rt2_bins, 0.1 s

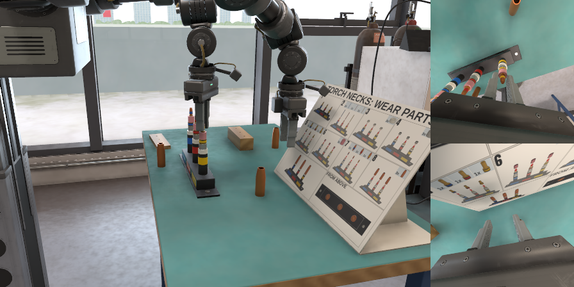R 641 -142 132, 0 0 -100, -9 -100 0, 45. L 420 -96 173, 0 0 -100, -57 -82 0, 19. Base. Camera 240 -972 414, 23 92 -31, 97 -24 1

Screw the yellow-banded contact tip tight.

0 128 128 128 128 128 128 150 128 128 128 128 128 128 239 128 128 128
